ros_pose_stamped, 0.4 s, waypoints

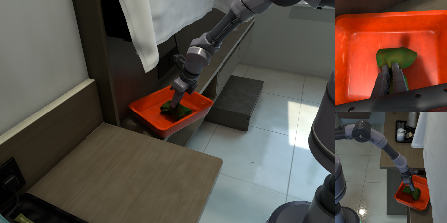R 24 -670 67, -7 -40 -91, -98 19 0, 8. Camera 842 -285 658, -73 -37 -57, -44 90 -2
pose: {position: {x: 0.0240, y: -0.6697, z: 0.0673}, orientation: {x: 0.624, y: -0.754, z: 0.133, w: 0.158}}
gripper: {position: 0.0084}

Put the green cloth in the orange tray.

pose: {position: {x: 0.0226, y: -0.6767, z: 0.0375}, orientation: {x: 0.623, y: -0.753, z: 0.137, w: 0.163}}
gripper: {position: 0.0079}
